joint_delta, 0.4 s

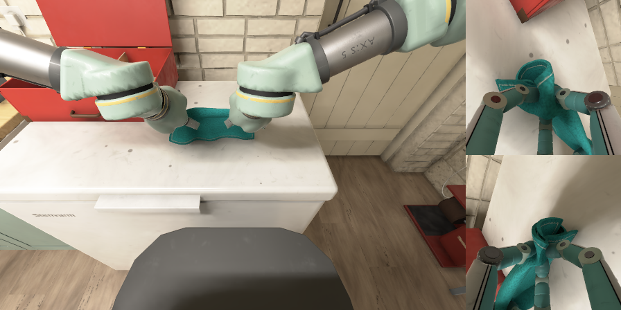R joints 123 17 -113 125 -140 85 90, 511 -28 88, 68 7 -73, -73 2 -68, 8, tips 0 -16 145, 9 4 142, -10 4 142. L joints 125 35 -118 133 -143 81 83, 509 129 86, 68 -7 -73, 73 2 68, 14, tips 0 16 144, 11 -5 142, -16 -5 144. Torso joints 217. Base. Head 0 48. Camera 104 1 401, 67 0 -75, 0 -100 0

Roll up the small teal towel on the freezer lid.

R499491485517451519533501t500523486i478489484m524488482 L494494484521431523538486t500479488i478511483m529513481
